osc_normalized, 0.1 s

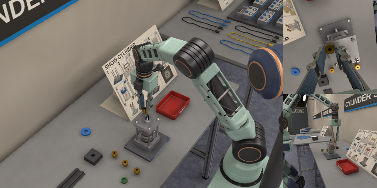R 488 -103 187, -1 -2 -100, -100 7 1, 24. Camera -104 858 1289, 40 -62 -67, -85 -53 -1

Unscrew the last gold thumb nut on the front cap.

[0.000, 0.000, 0.000, 0.007, 0.005, 0.332, 0.77]
